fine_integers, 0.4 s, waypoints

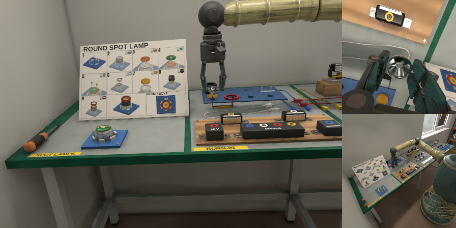R 750 -148 116, -1 0 -100, 62 79 0, 46. Base. Camera 62 479 367, 79 -51 -35, -56 -82 -7
74971,-14788,11611,-10226,-29630,24,4643,0,0,0

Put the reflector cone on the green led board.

77254,-475,11599,-10369,-29633,19,4355,4,1,-1
